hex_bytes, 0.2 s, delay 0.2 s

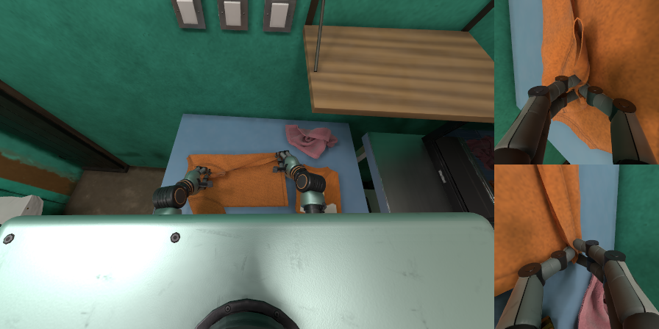R 145 667 350, -26 63 74, 0 -76 65, 0, tips 0 -10 145, 12 3 147, -12 4 146. L -172 665 268, 23 75 62, 1 63 -77, 0, tips 0 11 144, 12 -2 147, -12 -2 146. Base. Head 0 65. Camera 696, 0 90 43, 100 0 0

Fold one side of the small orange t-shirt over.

800800800800800800FFF8008008008008008008008008007FD7FE808800800800FED800800800800800800800800800800800800800800
